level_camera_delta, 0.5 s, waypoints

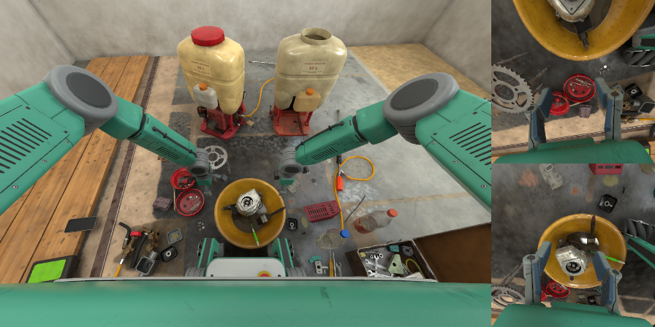R 159 720 346, -1 100 5, 0 5 -100, 70. L -163 725 347, 1 100 6, 0 6 -100, 69. Base. Head 0 57. Camera 1006, 0 84 54, 100 0 0

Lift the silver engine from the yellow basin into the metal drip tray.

R456558486530492506465 L539576457531490495483 B501500500
